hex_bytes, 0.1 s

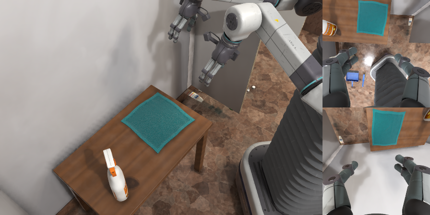R 54 721 935, -27 96 -1, -62 -18 -76, 86, tips 0 -52 146, 12 51 147, -12 51 147. L 153 719 715, -21 97 12, 64 5 76, 86, tips 0 52 146, 12 -51 147, -12 -51 147. Camera 1567, -3 78 62, 100 3 0

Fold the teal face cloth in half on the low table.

7E28398017E57E18656668008008008007EE8008007EE80084E83D8077FD82D85E65D800800800800811800800811800
